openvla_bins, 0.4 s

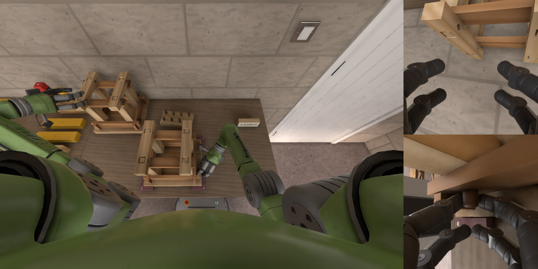R 2 199 761, -50 82 26, 0 -31 95, 10, tips 19 -13 146, 18 14 147, -18 8 144, -18 -7 144. L -520 -159 607, 38 -43 82, -92 -26 29, 55, tips 18 36 146, 18 -35 147, -18 -36 146, -18 36 146. Base. Head 0 63. Camera 820, 0 -45 -89

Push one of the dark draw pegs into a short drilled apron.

128 128 128 128 128 128 23 128 123 130 128 135 130 128 129 128 128 127 128 128 128 128 128 128 128 112 128 128 128 128 128 128 128 128 128 128 128 128 128 128 128 128 128
